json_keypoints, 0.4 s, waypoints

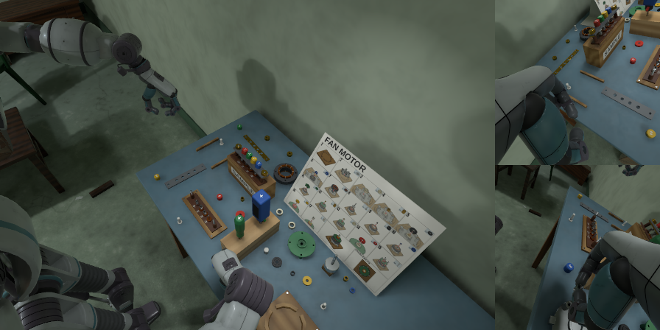R 395 -254 68, 2 1 -100, 17 99 2, 0, tips 24 43 133, 27 71 135, 9 54 87. L 488 367 185, -29 -10 -95, -84 50 20, 8, tips 24 -38 133, 26 -78 135, 9 -54 93. Base. Camera 286 -554 999, 32 53 -79, 84 -55 -2
{"right": {"points": [392.0, -255.2, 187.5, 393.1, -263.6, 67.4, 396.4, -243.8, 67.7], "thumb": [23.9, 43.2, 132.9], "index": [27.2, 70.6, 135.4], "middle": [8.9, 54.1, 87.0]}, "left": {"points": [522.7, 379.5, 299.6, 476.1, 374.4, 188.3, 499.5, 360.5, 182.6], "thumb": [24.0, -37.9, 133.0], "index": [26.1, -78.1, 135.4], "middle": [8.8, -54.0, 92.6]}, "base": [0.0, 0.0, 0.000]}

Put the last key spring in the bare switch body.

{"right": {"points": [359.3, -209.1, 192.5, 358.7, -214.8, 72.2, 367.7, -197.0, 73.0], "thumb": [24.1, 44.6, 132.5], "index": [27.3, 69.3, 134.9], "middle": [8.8, 54.1, 86.9]}, "left": {"points": [522.7, 379.5, 299.7, 476.1, 374.6, 188.4, 499.5, 360.7, 182.7], "index": [26.0, -78.1, 135.3], "middle": [8.0, -54.0, 92.2]}, "base": [0.0, -0.1, 0.000]}
